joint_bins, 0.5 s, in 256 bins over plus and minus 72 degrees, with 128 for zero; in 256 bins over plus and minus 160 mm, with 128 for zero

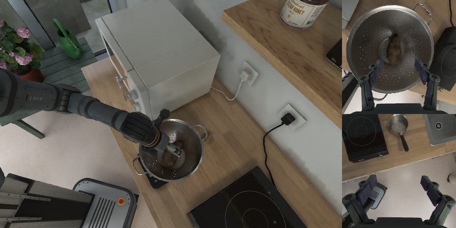R joints 47 5 84 16 -107 156, 662 -206 341, 38 19 -90, 48 -88 2, 106. L joints -6 30 123 19 -97 -87, 443 320 165, 31 13 -94, 94 -21 28, 81. Torso joints 929. Camera 506 117 833, -12 45 -88, 97 25 0

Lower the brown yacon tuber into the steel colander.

128 128 128 128 128 128 255 144 161 140 167 115 153 194 128
